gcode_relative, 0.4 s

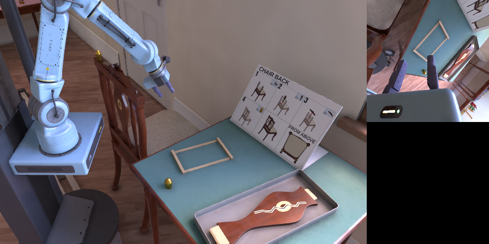R 510 117 993, 46 7 -88, 89 -9 46, 44. Base. Camera 572 -908 1645, -1 78 -62, 100 1 0

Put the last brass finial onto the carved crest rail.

G91 G1 X12.5 Y-83.9 Z-31.7 A-7.8 B0.7 C0.7 S44.4
